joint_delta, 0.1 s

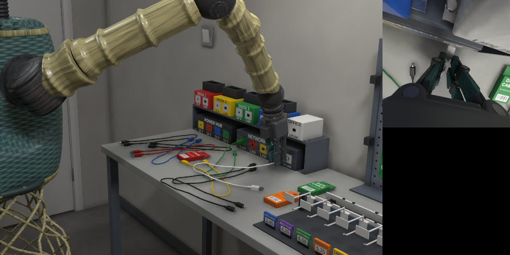R joints 128 36 18 97 -63 -37 33, 812 -388 847, 20 0 -98, -1 -100 0, 14. Torso joints 601. Base. Camera -365 -1544 1413, 56 79 -27, 82 -58 0

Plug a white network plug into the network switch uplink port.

R491497505485502504495486 B500500500
